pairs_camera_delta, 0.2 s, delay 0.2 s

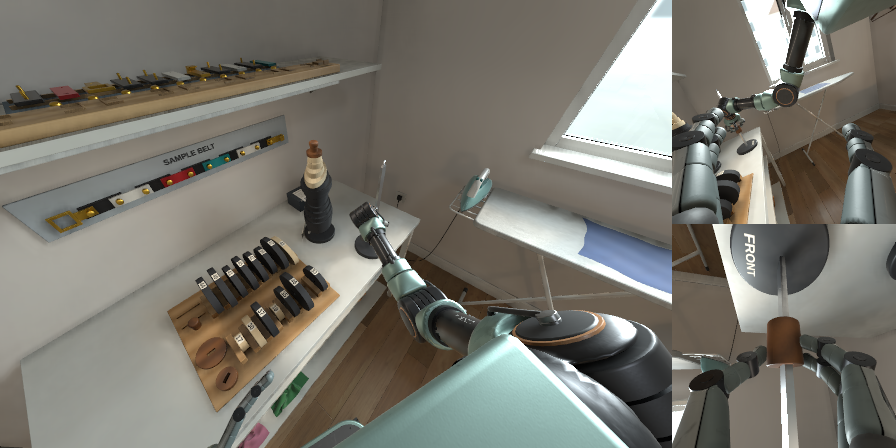R 158 -14 914, 30 4 95, -91 -29 30, 33, tips 0 -25 145, 12 24 146, -12 25 146. L -79 320 353, 82 -42 37, 54 80 -27, 126, tips 0 75 145, 12 -74 147, -12 -74 147. Base. Head -26 43. Camera 784, 0 -73 -68

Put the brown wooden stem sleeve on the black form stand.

R: position x=-1 y=+63 z=+56 rotation rx=-0.1 ry=+0.0 rz=+0.0 grip=-15 thumb thumb_x=+0 thumb_y=+27 thumb_z=-11 index index_x=+0 index_y=-23 index_z=-8 middle middle_x=+0 middle_y=-24 middle_z=-9 | L: position x=+0 y=+0 z=+0 rotation rx=+0.1 ry=+0.0 rz=+0.0 | base forward=+0 left=+0 turn_left=+0.0
